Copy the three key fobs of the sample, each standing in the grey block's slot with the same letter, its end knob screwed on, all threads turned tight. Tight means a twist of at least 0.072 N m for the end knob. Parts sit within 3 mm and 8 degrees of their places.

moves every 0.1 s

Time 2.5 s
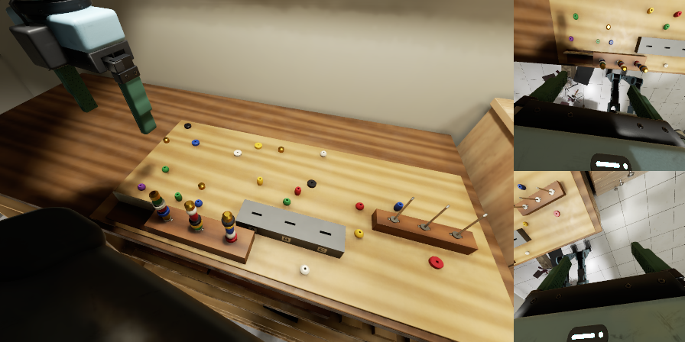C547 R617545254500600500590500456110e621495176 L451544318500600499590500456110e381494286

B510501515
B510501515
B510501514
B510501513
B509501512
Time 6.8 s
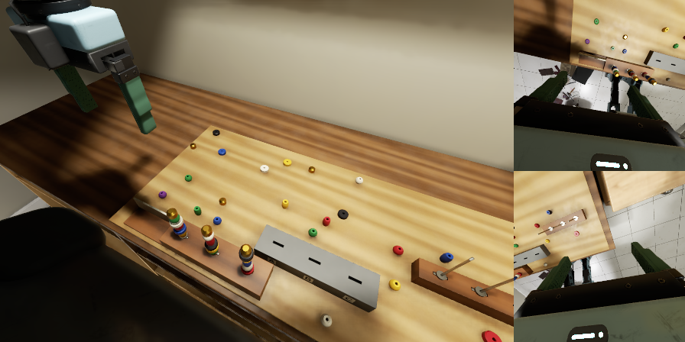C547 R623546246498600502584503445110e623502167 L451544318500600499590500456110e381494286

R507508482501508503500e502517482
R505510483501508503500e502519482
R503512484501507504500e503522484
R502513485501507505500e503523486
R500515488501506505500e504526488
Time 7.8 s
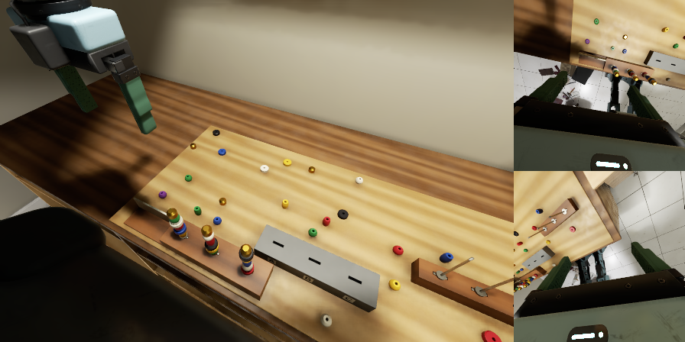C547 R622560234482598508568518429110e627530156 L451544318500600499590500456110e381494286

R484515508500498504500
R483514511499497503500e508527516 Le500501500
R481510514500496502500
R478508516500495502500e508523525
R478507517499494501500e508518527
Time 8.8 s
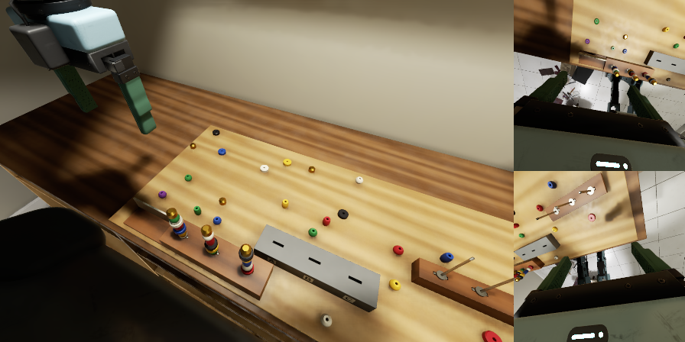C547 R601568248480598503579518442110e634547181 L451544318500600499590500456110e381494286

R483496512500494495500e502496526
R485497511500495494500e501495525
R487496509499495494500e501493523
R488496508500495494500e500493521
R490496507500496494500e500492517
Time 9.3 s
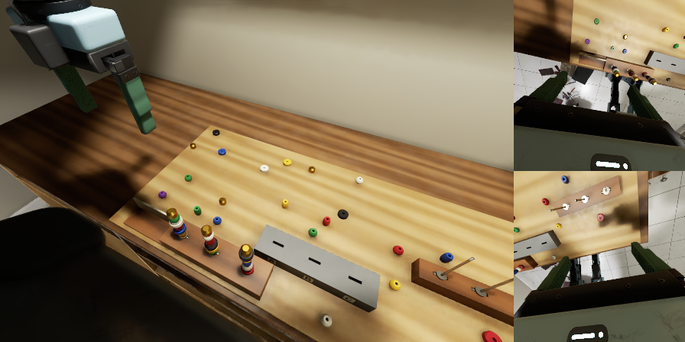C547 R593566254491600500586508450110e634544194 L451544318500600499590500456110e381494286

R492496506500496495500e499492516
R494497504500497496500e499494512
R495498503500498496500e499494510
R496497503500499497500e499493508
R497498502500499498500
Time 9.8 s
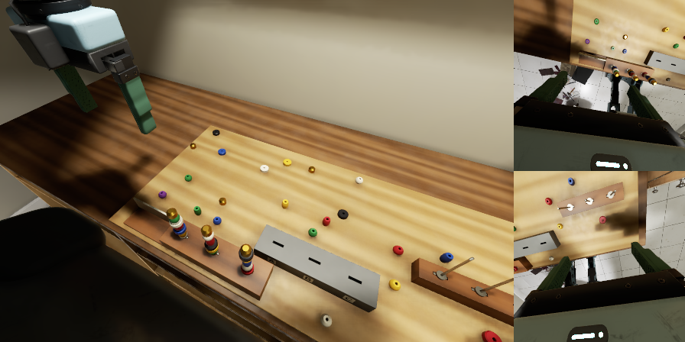C547 R590564256499600500589501454110e634541200 L451544318500600499590500456110e381494286

hold
hold
hold
hold
L498500501
L496500501500499500500
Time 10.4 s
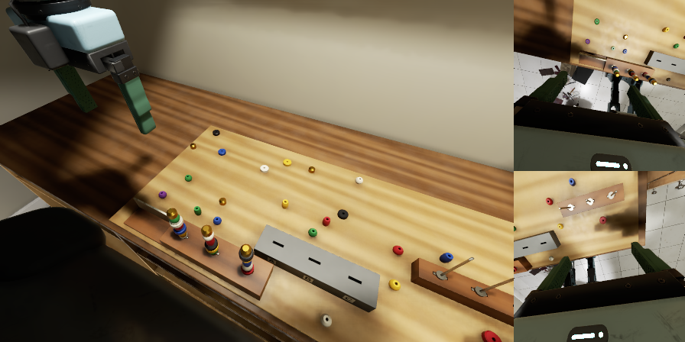C547 R590564256500600500589500455110e634540201 L450544319500600499590500456110e380495286

L493500502501498499500
L489500504501497499500e492505494
L486500505501496499500e492505492
L484501505501496499500e490509492
L482503504501495499500e488513493
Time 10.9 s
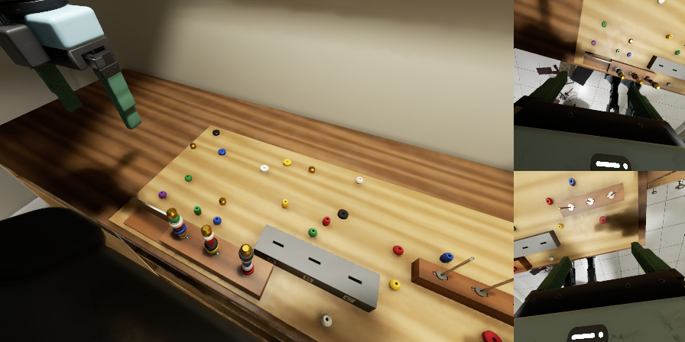C547 R590564256500600500589500455110e634540201 L443544321502600501592498462110e376498283

L480503505500495499500e486514492
L479505505500495499500e486517493
L480507505500495498500e486520493
L481508505500496498500e487522494
L482510504500496498500e488524496
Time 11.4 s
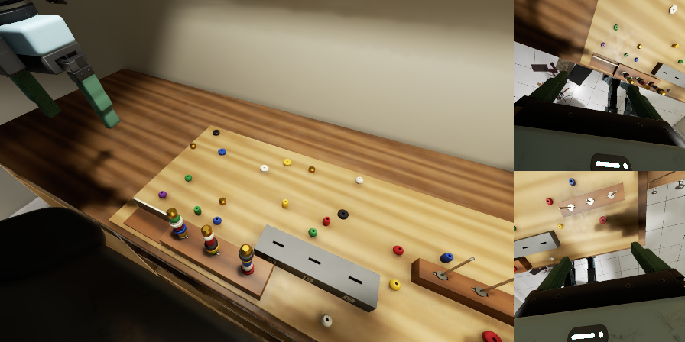C547 R590564256500600500589500455110e634540201 L433547323505600501595495469110e368509280

L484512504499497498500e489525498
L486513504499498498500
L490515504499499498500e494526502
L494515504498500499500e497526507
L497515505e499524509
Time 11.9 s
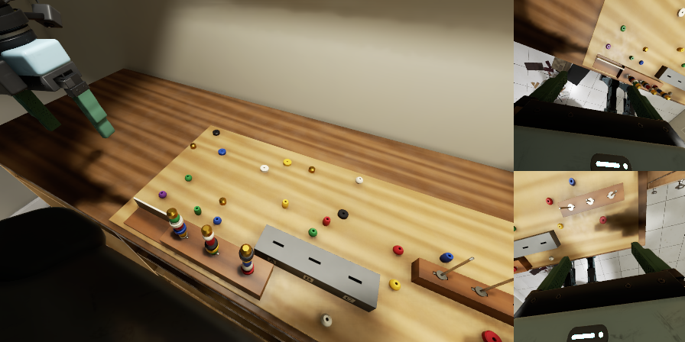C547 R590564256500600500589500455110e634540201 L427555325509600499596491472110e364523280

L500514505499502500500e501524511
L503513505499503500500e503524513
L505512505499503500500e504520514
L507511505500504501500
L509508506500505502500
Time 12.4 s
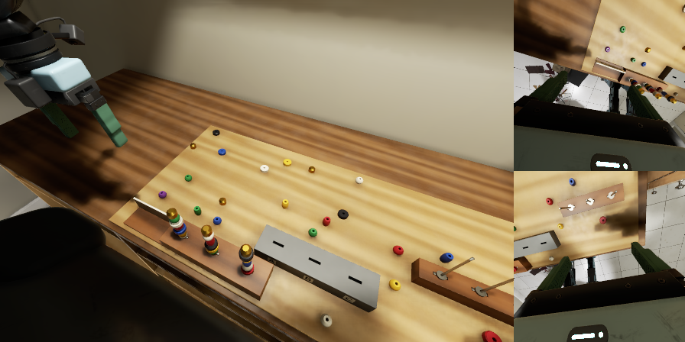C547 R590564256500600500589500455110e634540201 L429561328509600497594491468110e366534287

L510508506500505502500e510514518
Re501498499 L511506506501505502500e509508515
L510504504502504503500e508504514
L510502504502504503500e510505514
L509500504501504503500e508502513
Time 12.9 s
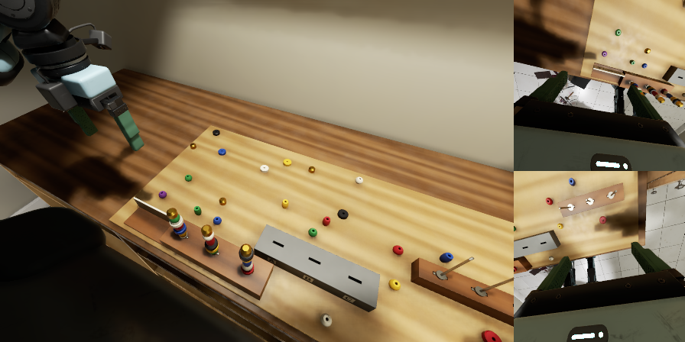C547 R590564256500600500589500455110e634540201 L435564331504600498591496459110e371540295

L507501504501503503500
L506500503501503502500
L504500502501502501500
L503500502501501501500
hold
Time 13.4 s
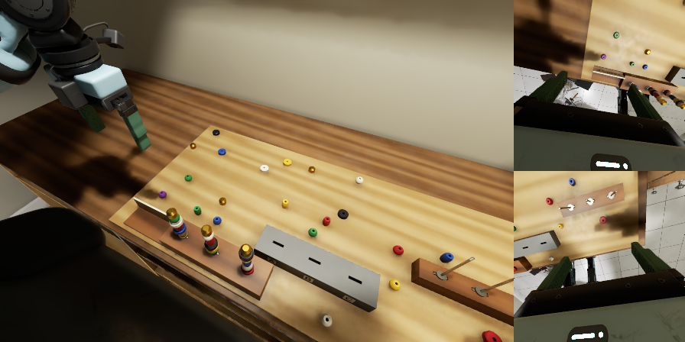C547 R590564256500600500589500455110e634540201 L437564332500600500589500455110e375540299

hold
hold
R498502508500500500460e499497507 L507502499499498500460e504500504
R497505517500500500460e498493513 L516504499499494501460e512501512
R495511529500500500460e496489520 L527509500499490501460
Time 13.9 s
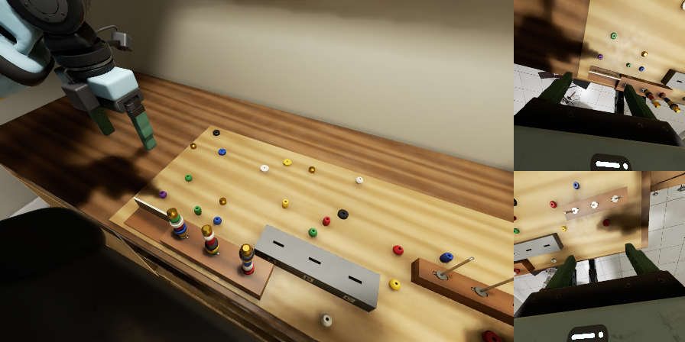C547 R589566261500600500589500455083e634539204 L442566332499600499592500461087e377541302

R494518537500500500460e494489526 L535514499498486501460
R493523541500500500460e492496530 L540517499497484500460e525502523
R494525540500500500467e491504531 L543518498496483500463e527496522
R495523532 L544518498496483500500e530497522
R496518522 L544520498496483500500e532501521
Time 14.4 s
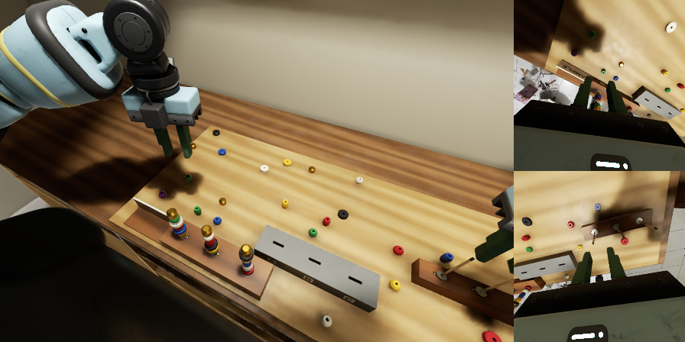C547 R586576279500600499589500455028e629538218 L462574331499600493599500487028e392542315

R498512513 L543520498496483500500
R499508506 L543520498496483500500
R499505503 L544521498496483499500
L544521498496482498500
R500501500 L544521498496482498500
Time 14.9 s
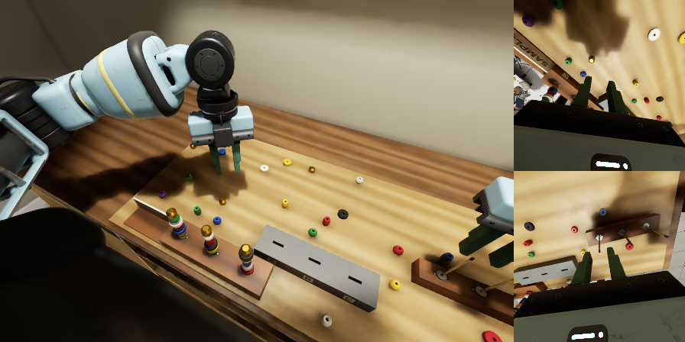C547 R585580283500600499589500455028e628540221 L486585330502599485598500520028e410547324

L543522498496483498500
L541522498497484499500e530510506
L538521499498485499500e529507505
L530517499499489498500e522507503
L521513499499492499500e514509501
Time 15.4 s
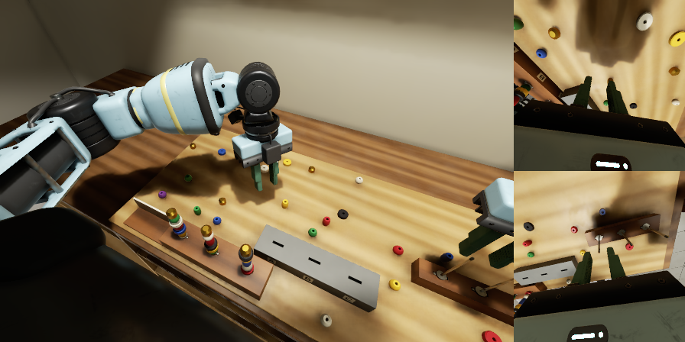C547 R585581283500600499589500455028e628540221 L507597329509598482588501547028e426553327

L512508500500495499500
L506506500500497499500
L503504500
hold
hold
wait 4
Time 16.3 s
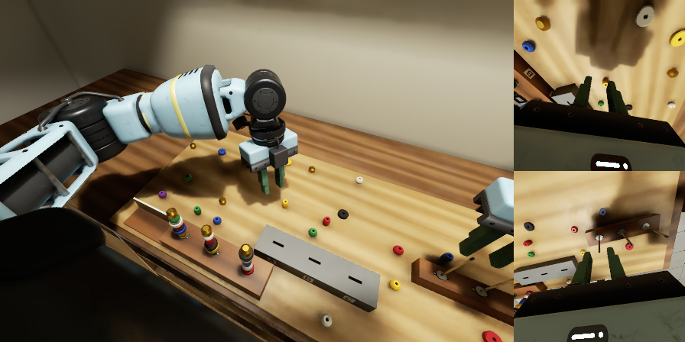C547 R585580283500600500589500455028e628540221 L510599329511598482586500551028e429555327

R500508499500499500500 L501498499500507500503
R500516499 L503497498500513500500
R501520499500499499500 L505498498500516500500
R500518500 L505499498501518500500
R500513500 L504500498502519501500
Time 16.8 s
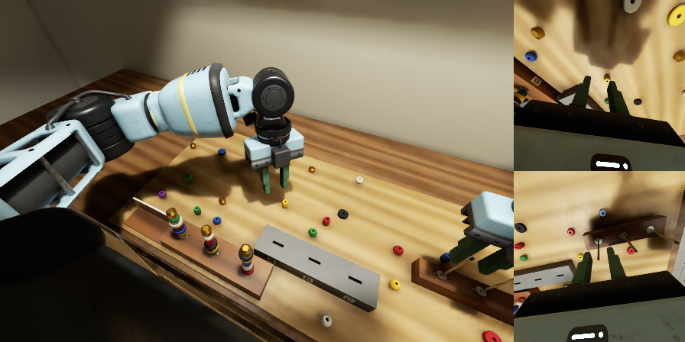C547 R585587283500600500590499456028e628543220 L511599328507598480594500533031e432554327

R500508500500500500472 L504501498503518501500
L504502498504518501500
L504502498506518501500
L505502497507518500500
L505503497508518500500e506494501
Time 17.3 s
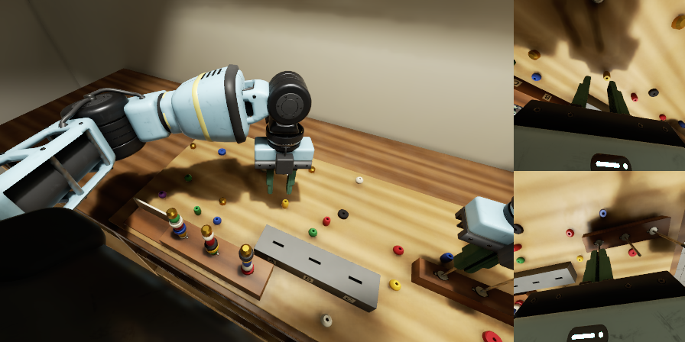C547 R585590283500600500590500456002e629544220 L514599327499599488600500496031e438553328

L505503498508518499500
R500499500 L505503498507518499500
R500492500500500500500 L504505498505518499500
R500482500 L504506498503517499500
R497473500 L503506498502514499500
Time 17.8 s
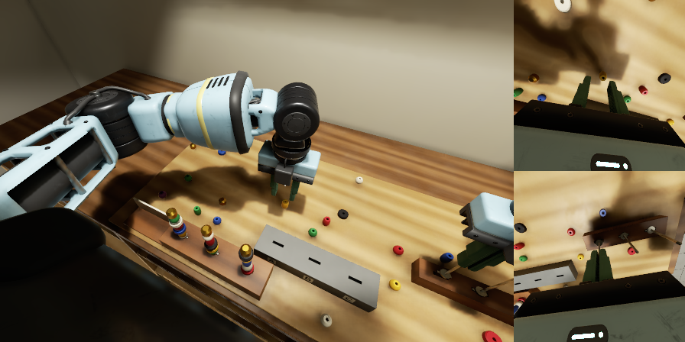C547 R585586283500600500590500456002e629543220 L516602326499600499593500463031e440552328

R491469500 L502506499501509499500
R477472499e494484514 L501505500500504500500
R462479499e489486523
R451487498500500500500e485490529 L500501500
R446494498
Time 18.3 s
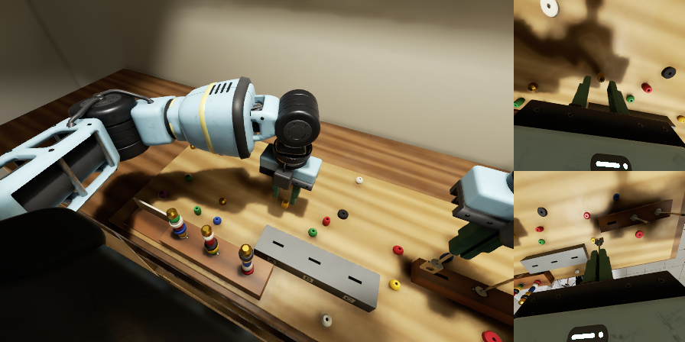C547 R570574282501600500590499456002e624536230 L517604325500600500589500455031e440553328

R447499498
R451503498
R461505498500501501500
R472506499
R484506499
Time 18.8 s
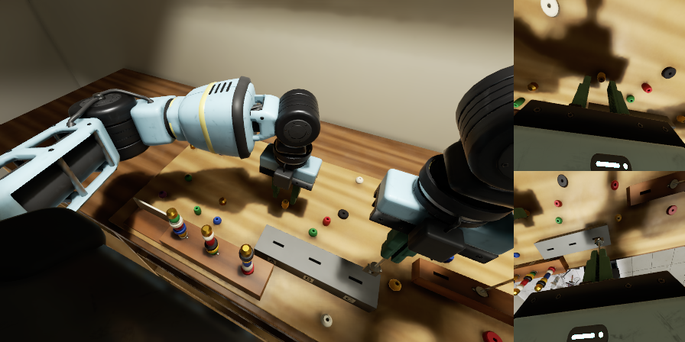C547 R548575281500600500589500455002e613535245 L517604325500600500589500455031e440553328

R492505499
R497504500
hold
hold
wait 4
R500501499 L500501500
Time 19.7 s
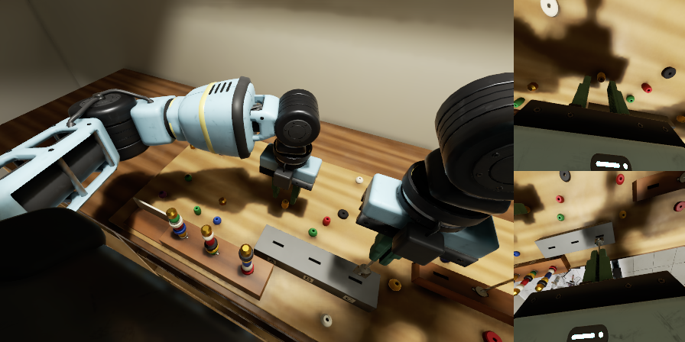C547 R545577281500600500589500455002e612536246 L517604325500600500589500455031e440553328

R500504499 L501502500
R500506499 L501503500
R501506499500499500500 L501503499
R501505499 L500503499
R500505500 L500503499
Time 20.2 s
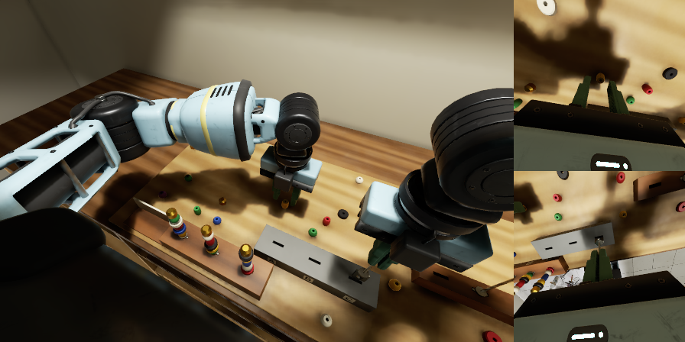C547 R545580280500600500590500456002e613538246 L517605325500600500589500455031e440554327

R500506500 L501504500
R500506500 L501505500
R500506500 L501505499
R500505500 L501505499
R500505500 L500506500
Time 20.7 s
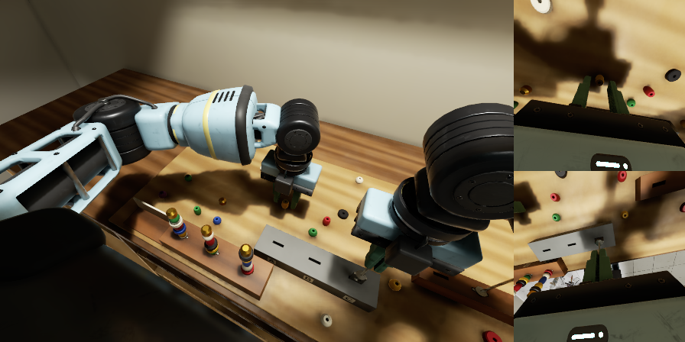C547 R545583280500600500590500456002e613540246 L518608325500600500589500455031e441555327

R500504500 L500506500
L500505500
L500505500
L500505500
R500500500 L500504500
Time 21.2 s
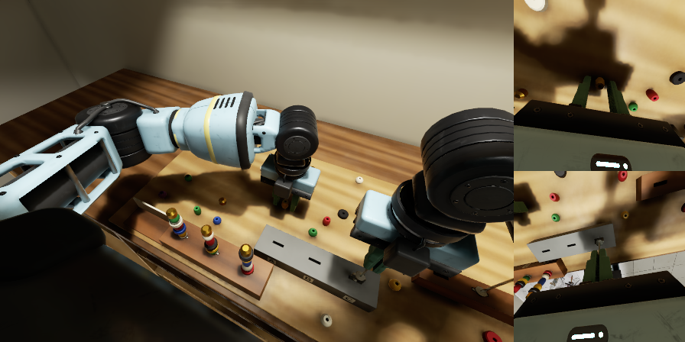C547 R545583280500600500590500456002e613540246 L518611325500600500589500455031e441557327

L500504500
L500505500
L500505500
R500500500500500499500 L500504500
L500505500
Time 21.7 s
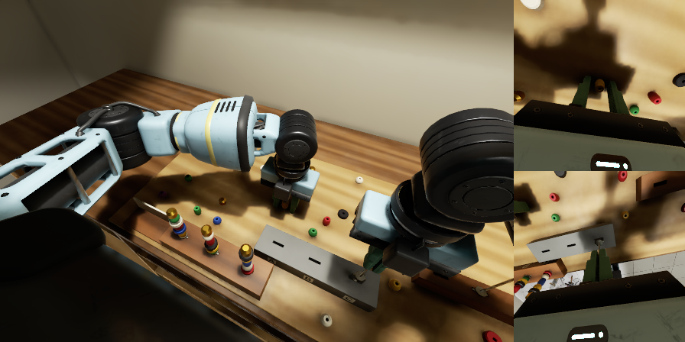C547 R545583280500600500590500456002e613540246 L518613325500600500589500455031e441558327

R500500500500500500500 L500500500
hold
hold
hold
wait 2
R500507500 L500499500
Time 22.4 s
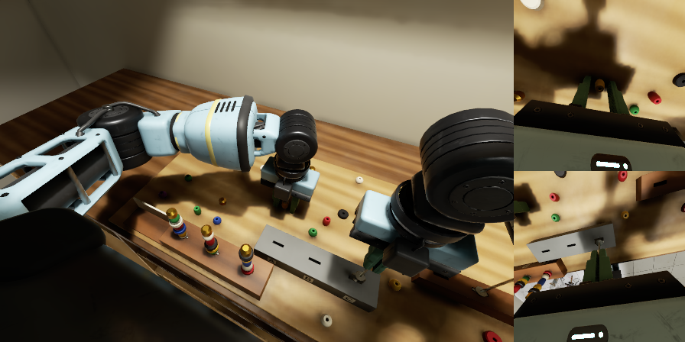C547 R545583280500600500590500456002e613540246 L518613325500600500589500455031e441558327

R500513500 L500498500500500500479
R500512500
R500508500500500500525
R500504500
L500500500500500500495
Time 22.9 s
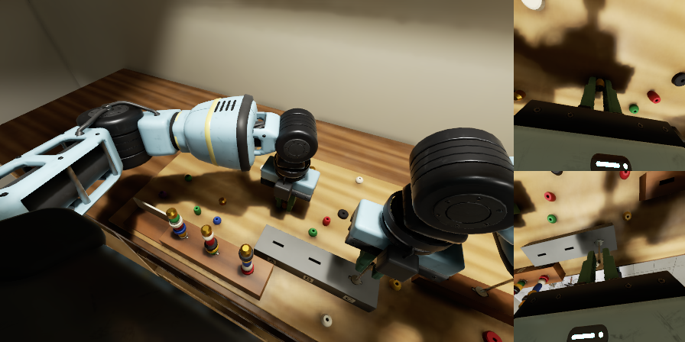C547 R545588280500600500590500456021e613543245 L518612325500600500589500455015e441558327

R500494500
R500485500 L500500500500500500495
R502475500
R505469499 L500499500
R517469499e509479489 L501493498
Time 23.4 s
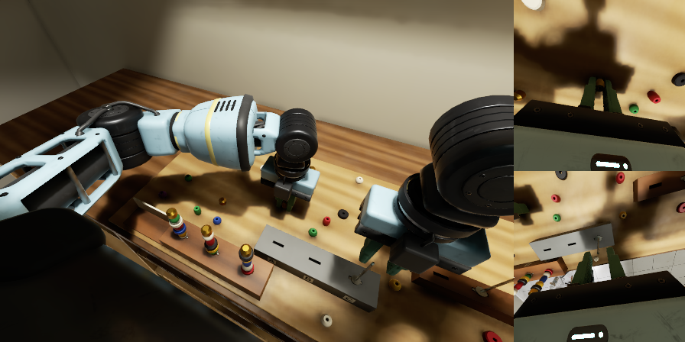C547 R546579280500600500590500456027e613538245 L518612325500600500589500455014e441558327

R529474498e518474477 L503485495
R541483496500500501500e523483468 L509477486
R547492495e524495464 L515473476
R550499495 L520470469
R551503496 L522469465
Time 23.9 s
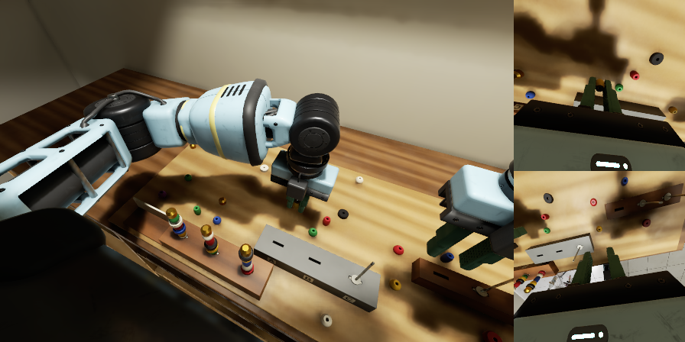C547 R567571279499600500590501456027e624532229 L524599315500600500589500455014e448553327

R550507495 L523471462e532484497
R549509495 L524471462e533473496
R545511496 L524472461e535472493
R539512496 L524474461e536479490
R530511497 L523476463e532477489
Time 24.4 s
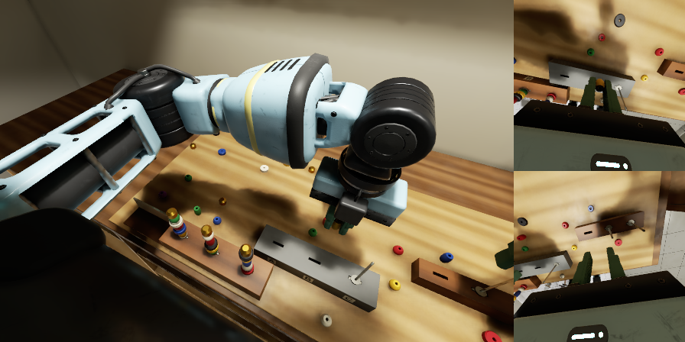C547 R590575277499600500590501456027e632536212 L535586297500600500589501455014e466541324

R521509498 L521479466e528472488
R512506499 L517484473
R506505499 L513491480
R502504501 L508496488
L504499493
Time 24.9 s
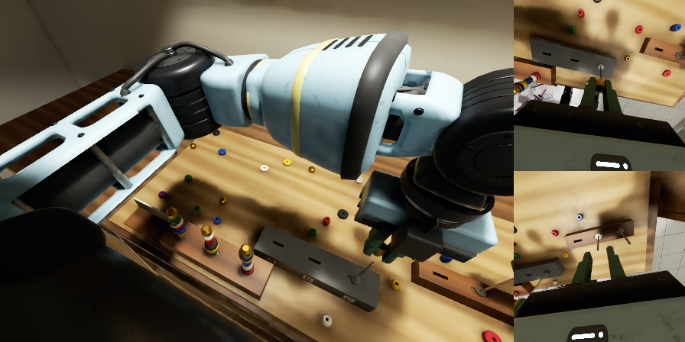C547 R598579276499600500590501456027e633538208 L545577282500600500589500455014e478533319

L502501497
hold
hold
hold
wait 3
R500509501 L499506497
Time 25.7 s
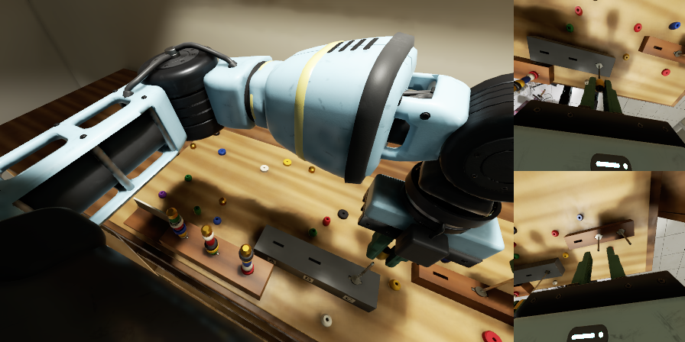C547 R598580276499600500590501456027e633538208 L545577281500600500589500455014e479533318

R500519501 L498510495
R500523501 L499511497500501500500
R500519501 L500509500
R500514500 L500507502
R500509500 L501506503
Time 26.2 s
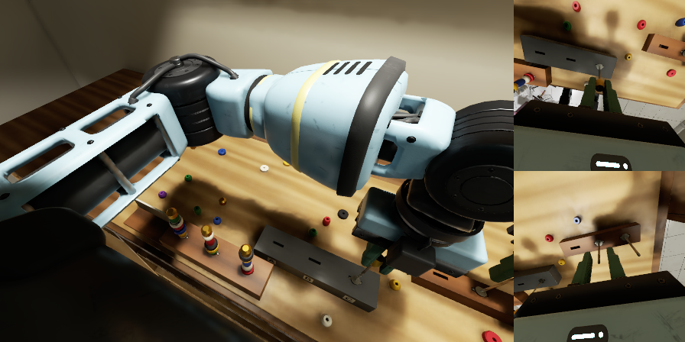C547 R598590277499600500590501456027e633542208 L545583280500600500589500454014e479536318

L501506502
R500501500 L500505500
hold
hold
hold
R500500500500500499472 L500515500
